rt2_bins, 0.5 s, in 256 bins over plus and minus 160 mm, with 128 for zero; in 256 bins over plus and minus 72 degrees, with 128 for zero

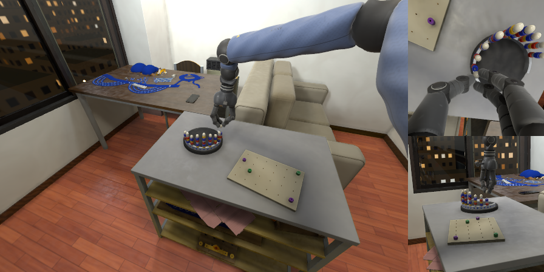R 893 -17 130, -2 7 -100, 10 99 7, 0, tips 0 -12 177, 15 14 179, -15 5 176. Base. Camera 143 5 623, 78 7 -62, 9 -100 0

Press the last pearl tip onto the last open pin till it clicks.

0 125 127 118 128 128 128 255 128 128 128 128 128 128 128 128 128 128 128 128
